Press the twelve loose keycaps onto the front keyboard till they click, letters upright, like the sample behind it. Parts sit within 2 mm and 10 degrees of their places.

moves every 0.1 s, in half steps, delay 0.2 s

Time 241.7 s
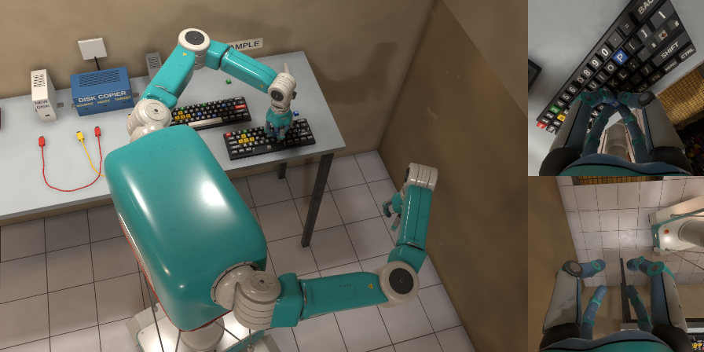C556 R606815425500600500415500552044t500471623i529500624m500529623r471500623e581769358 L522830513500600500596500527011t500512622i512500622m500487622r487500622e455764538

L497506499
L497502499
hold
L500498500
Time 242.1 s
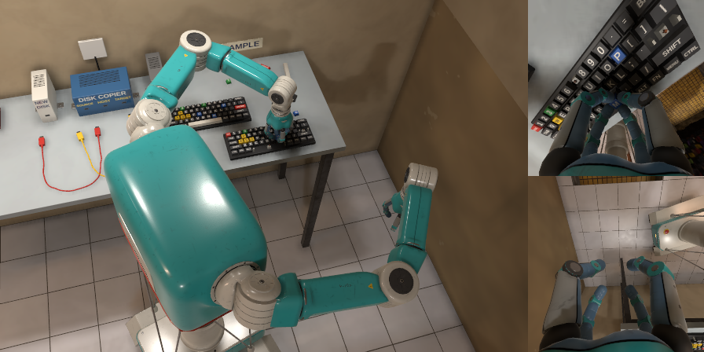C556 R606815425500600500415500552044t500471623i529500624m500529623r471500623e581769358 L522832512500600500596500526011t500512622i512500622m500487622r487500622e455765537

hold
hold
L501498502
L501500504
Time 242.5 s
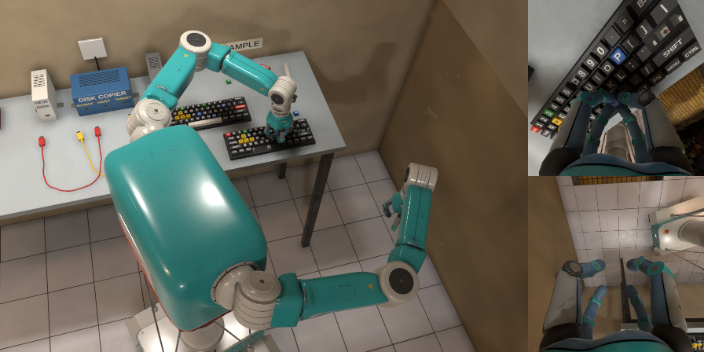C556 R606815425500600500415500552044t500471623i529500624m500529623r471500623e581769358 L522832512500600500596500526011t500512622i512500622m500487622r487500622e455765537

L501502502
L500504500
hold
L497498499
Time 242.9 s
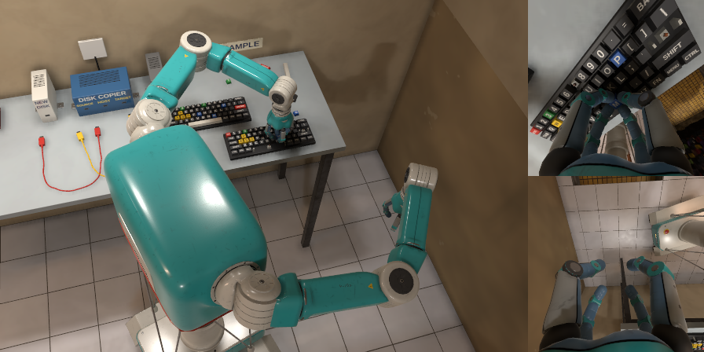C556 R606815425500600500415500552044t500471623i529500624m500529623r471500623e581769358 L522833513500600500596500526011t500512622i512500622m500487622r487500622e456766537

hold
hold
Lt500498499i496499498m500503498r503499498
Lt500499500i499500500m500501500r501500500
Lt500501500i501500500m500499500r499500500
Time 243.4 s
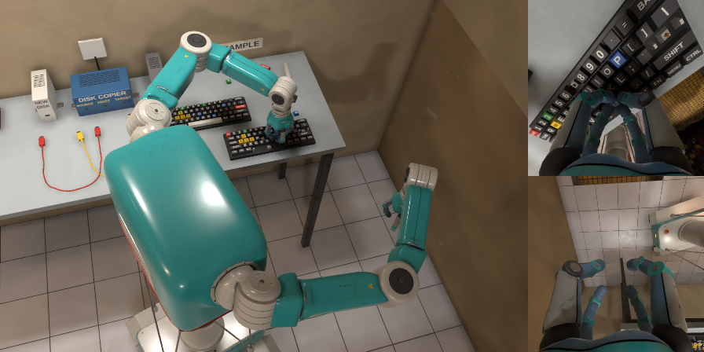C556 R606815425500600500415500552044t500471623i529500624m500529623r471500623e581769358 L522833513500600500596500526011t500512622i512500622m500487622r487500622e456766537

Lt500502500i502500500m500498500r498500500
Li502500500
hold
Lt500501500
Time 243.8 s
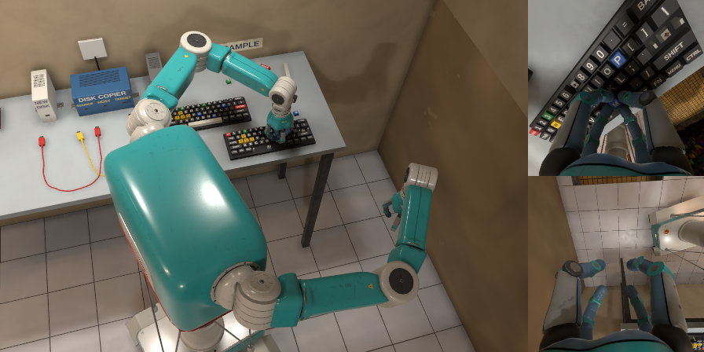C556 R606815425500600500415500552044t500471623i529500624m500529623r471500623e581769358 L522833513500600500596500526014t500514623i514500622m500486622r486500622e456766537

hold
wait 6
Li501500500
L497498499500492500500t500496501i497500501m500503501r503500501e502494499
L497500497500478500500
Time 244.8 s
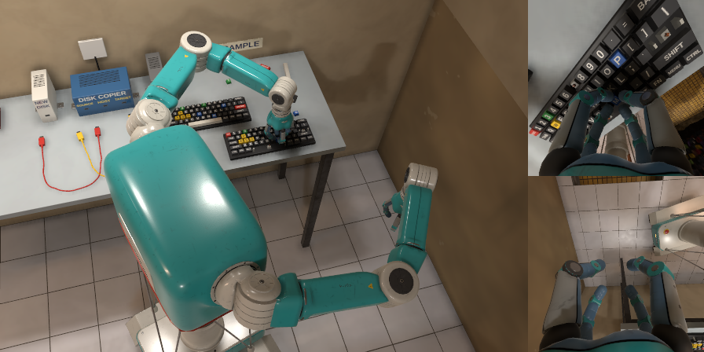C556 R606815425500600500415500552044t500471623i529500624m500529623r471500623e581769358 L522833513500600500596500526016t500515622i514500622m500485622r485500622e456766537

L495500498500474500500i496500501m500503501r504500501
Lt500495500i495500500m500505500r505500500
Lt500495500i494500500m500505500r506500500
Lt500495500i494500500m500505500r506500500
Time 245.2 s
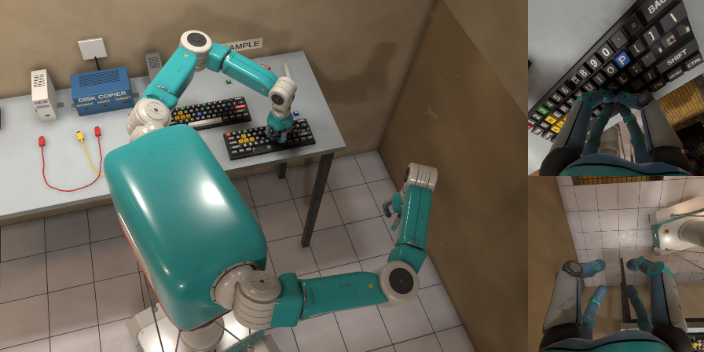C556 R606815425500600500415500552044t500471623i529500624m500529623r471500623e581769358 L522833513500600500593500538010t500511623i512500623m500487623r487500623e456765537

L497500499500506500500t500494499i500500499m500501500r501500499
L497500499500522500500t500495498i493500497m500505498r507500497
L497502499500526500500t500494497i489500495m500509496r511500495
L497502499500514500500
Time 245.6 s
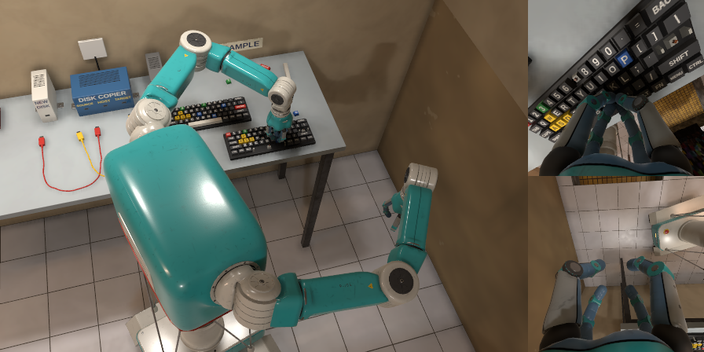C556 R606815425500600500415500552044t500471623i529500624m500529623r471500623e581769358 L522833513500600500593500538002t500507624i509500625m500491624r490500625e455765537

Li490500495
Lr509500495
hold
hold
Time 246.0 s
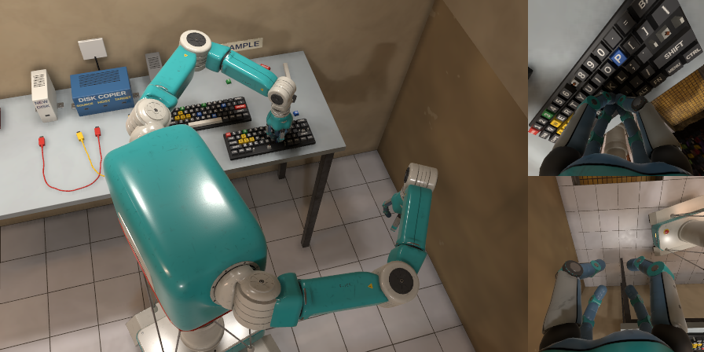C556 R606814425500600500415500552044t500471623i529500624m500529623r471500623e581769358 L522833513501600500596499527000t500506624i508500624m500493624r492500624e455765537

L497498499t500495497i492500496m500506496r508500496
L497496499t500501498i498500497m500501497r502500497
Lt500508499i506500499m500494499r494500499
L497494499t500510499i509500499m500491500r491500499
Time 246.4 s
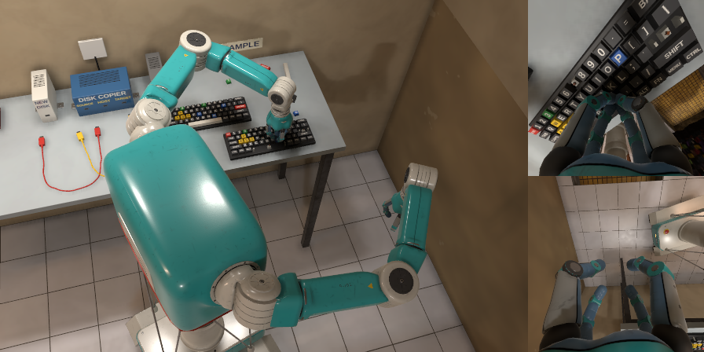C556 R606815425500600500415500552044t500471623i529500624m500529623r471500623e581769358 L522833513500600500596500527000t500506624i508500624m500493623r492500624e455765537

Lt500508500r492500500
L500496500
hold
hold
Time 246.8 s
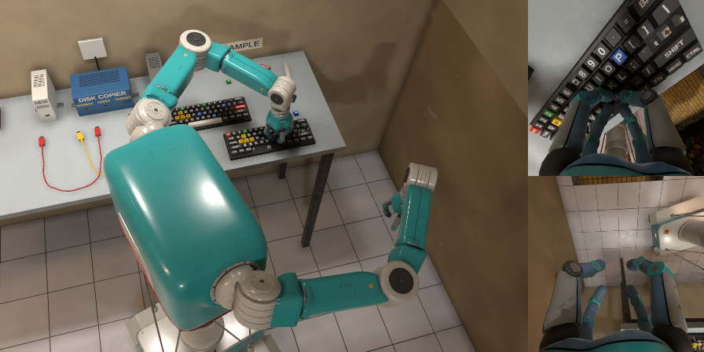C556 R606815425500600500415500552044t500471623i529500624m500529623r471500623e581769358 L522833513500600500596500527017t500516623i515500623m500485623r485500623e455765537

hold
L500496500t500496500i496500500m500504500r504500500
hold
L500494500t500496500i496500500m500504500r505500500
Lt500496500i496500500m500505500r505500500
Lt500496500i496500500m500505500r505500500
